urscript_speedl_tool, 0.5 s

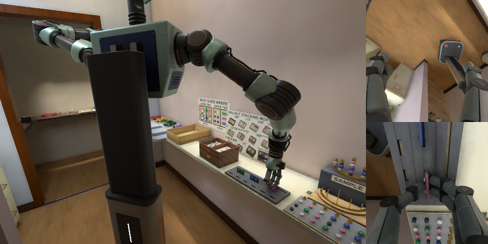R 401 527 712, -6 100 -4, 85 7 52, 8, tips 0 -13 146, 12 12 147, -12 12 147. L -524 -43 1198, 0 100 0, 95 0 -31, 126, tips 0 75 145, 12 -74 147, -12 -74 147. Base. Camera 569, -1 26 97, 100 5 0

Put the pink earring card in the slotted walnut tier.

speedl(in_tool([0.002, -0.002, -0.029, 0.00, 0.00, 0.00]), a=5) # right
rq_move(255) # right
set_thumb([0.000, 0.028, -0.016]) # right
set_index([0.000, -0.022, -0.012]) # right
set_middle([0.000, -0.022, -0.012]) # right
speedl(in_tool([0.000, 0.000, 0.000, 0.00, 0.00, 0.00]), a=5) # left
rq_move(0) # left
set_thumb([0.000, 0.000, 0.000]) # left
set_index([0.000, 0.000, 0.000]) # left
set_middle([0.000, 0.000, 0.000]) # left
set_base([0.000, 0.000, 0.000])
